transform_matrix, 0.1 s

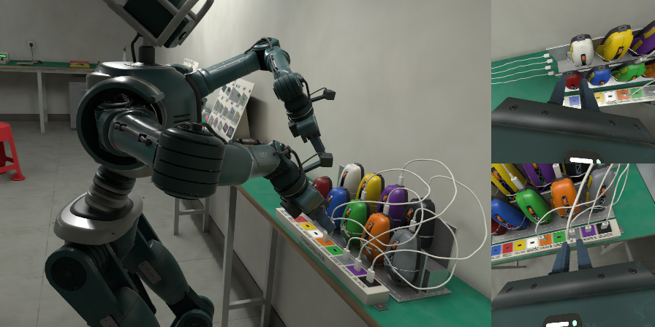R 469 -150 925, 63 29 -72, 42 -91 0, 15. L 472 126 1018, 51 27 -81, 9 -96 -27, 26. Base. Camera 331 -1032 1307, -5 96 -28, 99 7 7
right matrix: 0.654 0.420 0.629 0.469 0.302 -0.907 0.292 -0.150 0.693 -0.001 -0.721 0.925; gripper: 0.015
left matrix: 0.854 0.085 0.513 0.472 -0.068 -0.960 0.271 0.126 0.516 -0.266 -0.814 1.018; gripper: 0.026
base: 0.000 0.000 0.000

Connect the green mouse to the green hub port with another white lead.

right matrix: 0.654 0.420 0.629 0.474 0.302 -0.907 0.293 -0.113 0.694 -0.001 -0.720 0.908; gripper: 0.000
left matrix: 0.886 -0.039 0.462 0.455 -0.189 -0.941 0.282 0.177 0.424 -0.337 -0.841 1.027
